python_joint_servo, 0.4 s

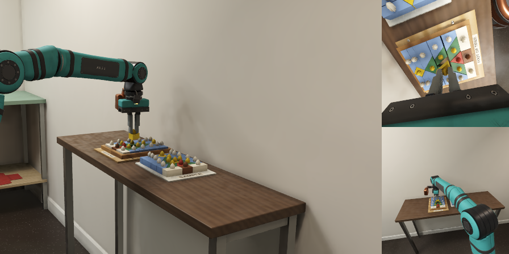R joints -32 17 80 0 82 -65, 714 413 92, 0 0 -100, -99 -12 0, 14. Camera 312 -1240 437, 35 92 -19, 93 -36 3
arm.servo_j([-0.564, 0.300, 1.397, 0.001, 1.440, -1.130])
arm.gripper.move(0.014)

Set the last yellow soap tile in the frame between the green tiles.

arm.servo_j([-0.564, 0.303, 1.449, 0.002, 1.385, -1.132])
arm.gripper.move(0.007)
